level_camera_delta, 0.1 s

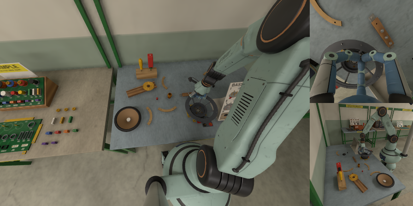R 283 615 397, -8 100 6, 91 5 41, 5, tips 0 -12 131, 8 5 131, -9 5 131. Base. Camera 751, 0 87 48, 100 0 0

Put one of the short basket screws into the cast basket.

R514512462500505502495t500501499i497498498m503498498 B500500500
